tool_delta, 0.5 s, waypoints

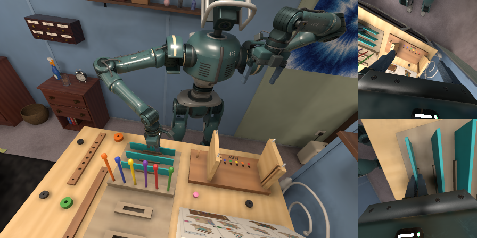R -43 671 483, 17 98 -3, -14 -1 -99, 5. L 339 303 565, 0 100 0, 99 0 13, 110. Base. Camera 719, 6 69 72, 100 -9 0

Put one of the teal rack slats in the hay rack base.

R542506419500500498495 B500500500
